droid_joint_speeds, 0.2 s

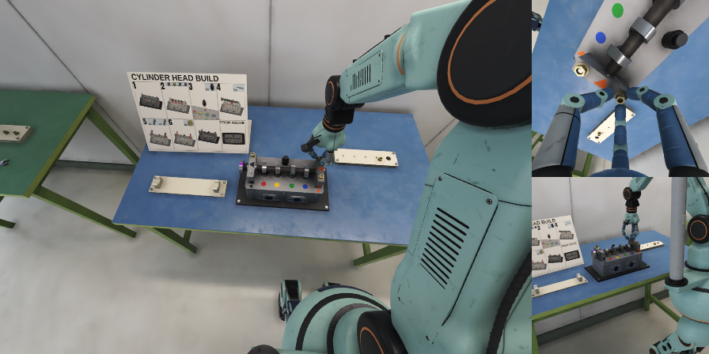R joints -8 23 109 -2 41 0, 445 64 162, -1 0 -100, 99 16 -1, 22, tips 0 -19 147, 16 9 147, -16 9 147. Torso joints 283. Base. Camera 38 215 736, 49 3 -87, 7 -100 0

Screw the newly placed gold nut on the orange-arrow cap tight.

[0.02, 0.00, 0.01, 0.05, -0.01, -2.25, 0.85, 0.000, 0.000, 0.000, 0.000, 0.000, 0.000, 0.000, 0.000, 0.000, 0.000, 0.000, 0.000, 0.00]
